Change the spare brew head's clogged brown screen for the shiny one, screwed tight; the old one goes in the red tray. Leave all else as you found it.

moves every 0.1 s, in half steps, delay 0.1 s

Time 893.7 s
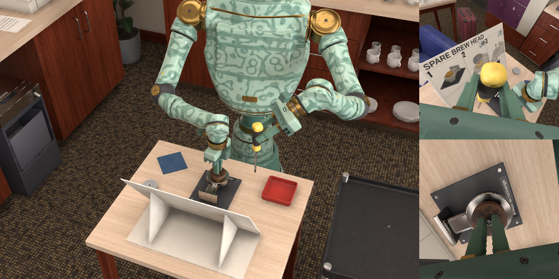C542 R502817558500600500544500590010e453767611 L530742520420557485480499598032e619751568

R502498501501388498500
R501498503501386498500
R501498503500388500500e500500500
R501498503500386500500
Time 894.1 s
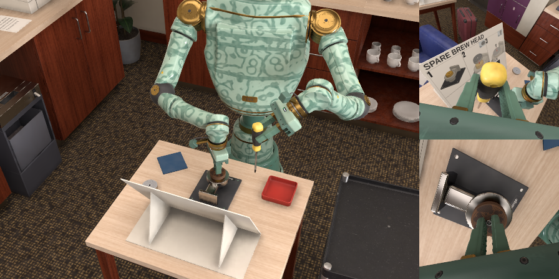C542 R502817558500600500463500593010e453767611 L530742519420557485480499598032e619751568

R501498503501388498500
R501498503503388499500
R501498503503388499500e500500500
R501498503501386498500
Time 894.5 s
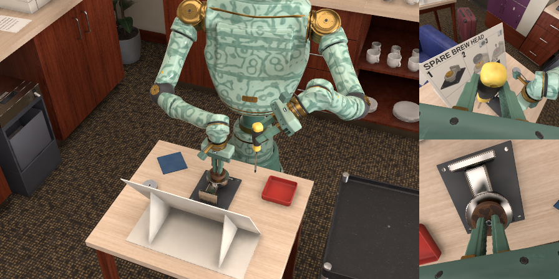C542 R502817558500600500410500544010e453766611 L530742519420557485480499598032e619751568

R501498503501388498500
R501498503501388498500
R501498503501388498500e500500500
R501498503501388498500
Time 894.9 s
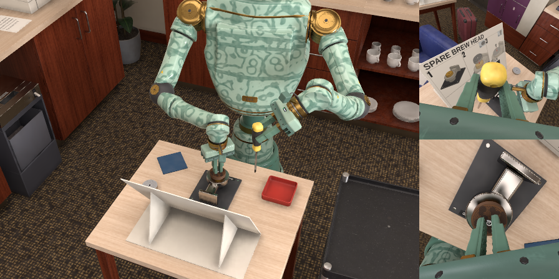C542 R503817558500600500412500453010e453766611 L530742519420557485480499598032e619751568

R499498502503404499509
R499498502502480501500
R499498502500564500500
R499500502497604501500e502506505
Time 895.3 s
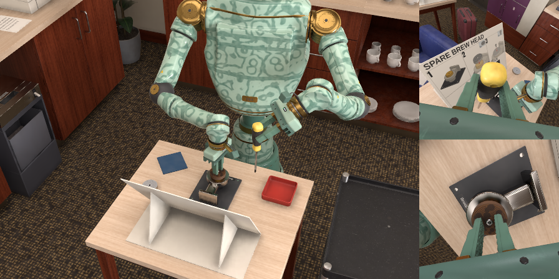C542 R503817558500600501441500419019e452765610 L530742520420557484480499598032e619751568

R500500500499612502500
R502500501499614502500
R500498500499614502500
R499498502499612502500e500506504
